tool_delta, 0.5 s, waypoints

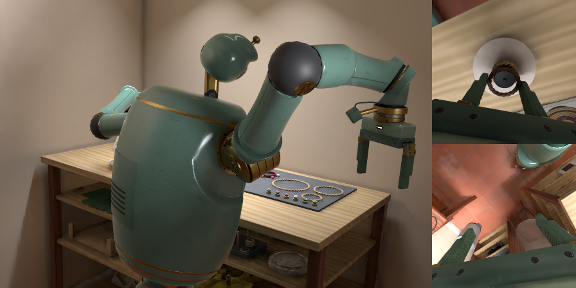R 373 287 1037, 0 100 0, -47 0 88, 110. L -343 479 1982, 0 100 0, -33 0 95, 57. Base. Camera 565, 1 22 98, 100 -5 0

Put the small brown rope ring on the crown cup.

R500500500 L499501522500500500490 B500500500
